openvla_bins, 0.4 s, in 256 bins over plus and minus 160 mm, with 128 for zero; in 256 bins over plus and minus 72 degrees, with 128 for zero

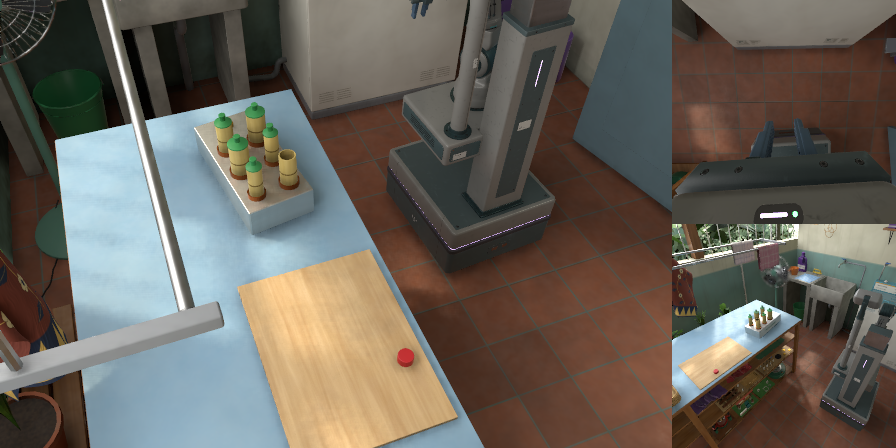R 304 -776 2378, -8 53 85, 91 -30 28, 28. Base. Camera 1896, 0 -67 -74

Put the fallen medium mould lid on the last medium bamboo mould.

128 128 128 128 128 128 66 173 131 142
